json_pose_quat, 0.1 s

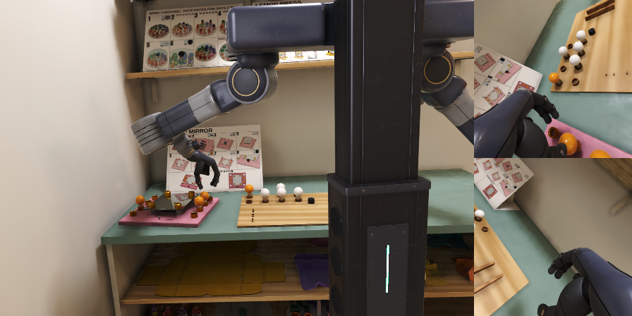R 417 -310 254, 14 4 -99, 96 26 14, 50, tips 15 14 124, 24 79 126, 6 79 125, -10 41 66, -22 39 60. L 523 345 95, 0 0 -100, -55 84 0, 40, tips 15 -18 124, 24 -73 125, 6 -73 124, -10 -41 59, -22 -41 53. Base. Camera -800 316 460, 98 -6 -20, -8 -100 -6
{"right": {"position": [0.417, -0.310, 0.254], "rotation": [0.044, 0.607, 0.791, 0.056], "gripper": 0.050, "thumb": [0.015, 0.014, 0.124], "index": [0.024, 0.079, 0.126], "middle": [0.006, 0.079, 0.125], "ring": [-0.010, 0.041, 0.066], "little": [-0.022, 0.039, 0.060]}, "left": {"position": [0.523, 0.345, 0.095], "rotation": [0.000, 0.284, -0.959, -0.002], "gripper": 0.040, "thumb": [0.015, -0.018, 0.124], "index": [0.024, -0.073, 0.125], "middle": [0.006, -0.073, 0.124], "ring": [-0.010, -0.041, 0.059], "little": [-0.022, -0.041, 0.053]}, "base": [0.000, 0.000, 0.000]}

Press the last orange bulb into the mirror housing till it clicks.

{"right": {"rotation": [0.043, 0.607, 0.791, 0.057], "index": [0.024, 0.080, 0.126]}, "left": {"position": [0.532, 0.323, 0.103], "rotation": [0.001, 0.359, -0.933, -0.002], "gripper": 0.041, "thumb": [0.015, -0.018, 0.125], "index": [0.024, -0.074, 0.126], "middle": [0.006, -0.074, 0.125], "ring": [-0.010, -0.041, 0.064], "little": [-0.021, -0.039, 0.057]}}
